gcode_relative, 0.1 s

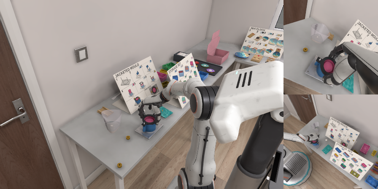R 478 -285 88, 0 4 -100, 100 -4 0, 84, tips 20 12 176, 34 117 178, 9 118 178, -14 61 80, -31 60 72. Base. Camera -31 475 879, 50 -66 -56, -80 -61 1

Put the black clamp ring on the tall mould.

G91 G1 X-0.1 Y-0.6 Z0.7 A0.0 B0.0 C0.0 S87.0
M100 (index) 0.1 1.0 0.0
M100 (middle) 0.0 0.9 0.0
